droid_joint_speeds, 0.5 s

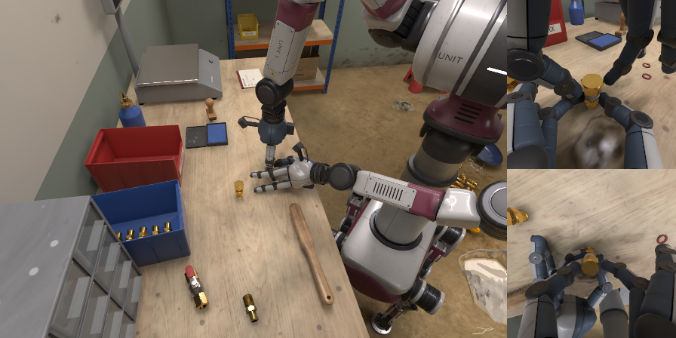R joints 133 10 -25 128 -115 13 -117, 346 -394 961, 0 0 -100, -88 -47 0, 30, tips 0 -25 145, 23 92 137, 0 22 146, -23 96 135. L joints 57 -14 76 71 22 10 -54, 349 -388 926, 7 -92 -38, -100 -4 -8, 14, tips 0 17 143, 23 -78 145, 0 -14 145, -23 -87 141. Torso joints 309. Camera 870 -47 1575, -54 -43 -73, -61 79 -1

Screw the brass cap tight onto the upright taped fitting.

[0.08, 0.20, 0.10, 0.00, -1.03, -0.17, -1.30, 0.79, 0.000, 0.008, 0.000, 0.000, 0.018, -0.016, 0.000, -0.006, -0.001, 0.000, 0.013, -0.012, 0.00, 0.00, 0.00, 0.00, 0.00, 0.00, 0.00, 1.00, 0.000, 0.000, 0.000, 0.000, 0.000, 0.000, 0.000, 0.000, 0.000, 0.000, 0.000, 0.000, 0.000]
